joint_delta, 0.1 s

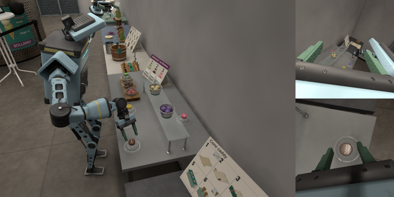R joints 50 75 -49 110 -135 83 89, 438 -521 92, 28 -41 -87, -82 -58 1, 62. L joints 59 87 16 112 -40 62 -3, 299 329 652, 56 -82 -8, -82 -57 10, 110. Torso joints 496. Base. Camera 491 -1304 915, 5 82 -58, 100 -6 0

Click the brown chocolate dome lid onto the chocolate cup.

R486487491486481483508500 B500500500
